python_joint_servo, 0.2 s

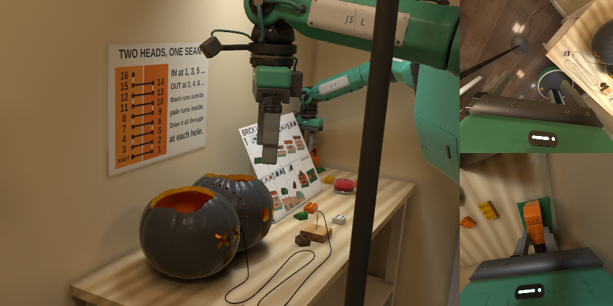R joints 73 95 -104 56 -71 66 82, 293 -898 867, -1 -1 -100, 82 -57 0, 30. L joints 119 63 -106 97 104 -99 33, 566 418 1164, 0 0 -100, 0 -100 0, 110. Torso joints 664. Base. Camera 636 1219 1345, -2 -97 -24, -100 1 5
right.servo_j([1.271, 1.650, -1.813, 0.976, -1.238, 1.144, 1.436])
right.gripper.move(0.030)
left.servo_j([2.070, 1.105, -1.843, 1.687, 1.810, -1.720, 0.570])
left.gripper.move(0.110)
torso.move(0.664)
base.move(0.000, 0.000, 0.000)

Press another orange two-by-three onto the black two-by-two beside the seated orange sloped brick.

right.servo_j([1.250, 1.626, -1.841, 0.951, -1.197, 1.114, 1.420])
right.gripper.move(0.000)
left.servo_j([2.070, 1.101, -1.843, 1.685, 1.811, -1.721, 0.572])
